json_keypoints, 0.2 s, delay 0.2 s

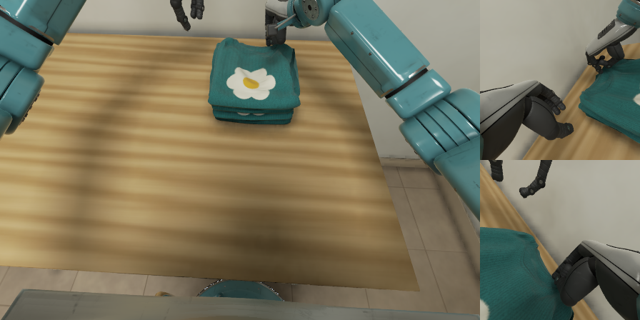R 741 -48 888, 23 11 -97, 91 34 26, 0, tips 21 44 80, 17 48 125, 7 44 75. L 712 137 957, 3 -8 -100, -92 38 -6, 30, tips 15 -24 125, 21 -69 126, 4 -69 126. Base. Camera 190 3 1221, 51 2 -86, 5 -100 0
{"right": {"points": [713.6, -60.2, 1004.1, 732.4, -50.9, 885.6, 750.6, -44.1, 890.7], "thumb": [21.1, 44.1, 80.4], "index": [17.1, 48.3, 124.7], "middle": [6.6, 44.1, 74.8]}, "left": {"points": [707.6, 146.6, 1076.2, 688.6, 146.6, 955.1, 734.7, 127.5, 958.2], "thumb": [15.1, -24.1, 124.7], "index": [20.8, -69.0, 125.6], "middle": [4.1, -69.1, 125.6]}, "base": [0.0, 0.0, 0.000]}

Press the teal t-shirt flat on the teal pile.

{"right": {"points": [710.8, -61.3, 996.1, 732.1, -50.6, 878.1, 750.1, -43.7, 883.6], "thumb": [21.2, 44.8, 80.4], "index": [16.9, 48.2, 125.0], "middle": [6.6, 44.1, 74.7]}, "left": {"points": [707.4, 146.7, 1076.3, 688.2, 146.8, 955.1, 734.9, 127.5, 958.3], "thumb": [15.2, -23.9, 124.8], "index": [20.9, -69.2, 125.6]}, "base": [-0.2, 0.0, 0.000]}
